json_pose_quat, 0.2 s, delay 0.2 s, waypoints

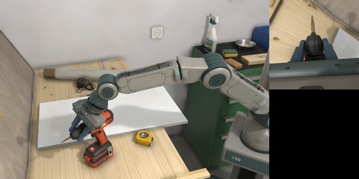R 556 -589 188, 32 -44 -84, -22 -89 39, 39. Camera 1103 -43 830, -74 -42 -52, -49 87 0
{"arm": {"position": [0.556, -0.589, 0.188], "rotation": [0.218, 0.956, -0.075, 0.184], "gripper": 0.039}}

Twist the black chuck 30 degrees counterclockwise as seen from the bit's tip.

{"arm": {"position": [0.557, -0.591, 0.188], "rotation": [0.081, 0.969, -0.108, 0.207], "gripper": 0.029}}
